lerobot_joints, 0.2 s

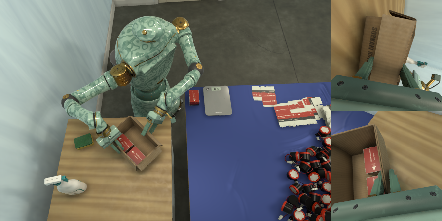R joints 117 109 -75 119 -116 94 -16, 432 -526 239, 59 -1 -81, -2 -100 0, 14. L joints 96 -24 -71 67 -127 50 79, 465 -370 232, 12 -89 -45, 0 -45 89, 62. Torso joints 177. Camera 888 -550 1345, -36 27 -89, 71 70 -7
{"right_j1.pos": 117.4, "right_j2.pos": 109.0, "right_j3.pos": -74.7, "right_j4.pos": 118.8, "right_j5.pos": -116.1, "right_j6.pos": 93.8, "right_j7.pos": -16.2, "right_grip.pos": 13, "left_j1.pos": 96.1, "left_j2.pos": -23.7, "left_j3.pos": -71.5, "left_j4.pos": 67.0, "left_j5.pos": -127.3, "left_j6.pos": 50.4, "left_j7.pos": 79.0, "left_grip.pos": 56, "t1.pos": 176.7}

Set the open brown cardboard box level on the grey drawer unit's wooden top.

{"right_j1.pos": 117.4, "right_j2.pos": 109.5, "right_j3.pos": -75.5, "right_j4.pos": 119.0, "right_j5.pos": -115.5, "right_j6.pos": 92.8, "right_j7.pos": -15.8, "right_grip.pos": 6, "left_j1.pos": 95.4, "left_j2.pos": -23.4, "left_j3.pos": -72.1, "left_j4.pos": 67.5, "left_j5.pos": -127.5, "left_j6.pos": 50.1, "left_j7.pos": 78.6, "left_grip.pos": 49, "t1.pos": 176.7}
